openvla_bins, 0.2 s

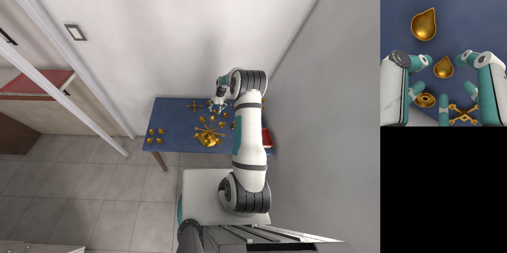R 212 -147 1028, 0 55 84, -99 -12 8, 71, tips 0 -43 146, 41 -13 146, 26 35 147, -25 35 146, -41 -13 147. Base. Camera 846, 0 -55 -84

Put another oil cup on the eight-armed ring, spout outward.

127 134 138 128 126 125 100 128 129 128 126 128 128 127 127 128 129 127 128 129 128 128 128 128 128
